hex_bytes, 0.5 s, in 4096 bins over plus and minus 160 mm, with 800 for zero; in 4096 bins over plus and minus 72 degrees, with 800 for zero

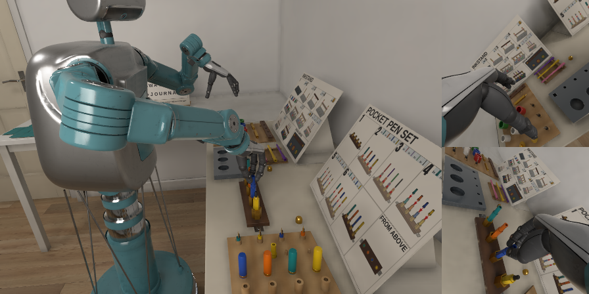R 61 396 686, 5 100 4, 72 -6 69, 2, tips 15 37 124, 24 53 125, 6 56 125. L -14 267 1147, 0 100 0, -100 0 -3, 96, tips 15 12 123, 21 -106 124, 4 -106 125. Base. Camera 492, -3 40 92, 100 7 0

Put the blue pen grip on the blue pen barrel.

7FC81C8028087A6D48FFF80D80E7FF8008008008077DF7F4800800800800800800000800800800800800800800800800800800800
